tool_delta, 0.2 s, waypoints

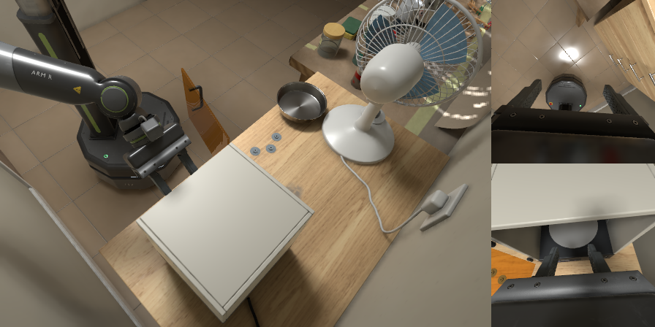R -84 546 260, 52 70 -49, -69 0 -72, 51. L 68 510 952, 0 100 0, 3 0 -100, 110. Camera 705, 5 86 51, 100 -6 0

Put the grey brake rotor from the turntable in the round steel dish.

R500500500500501500500 L500500531500500500500
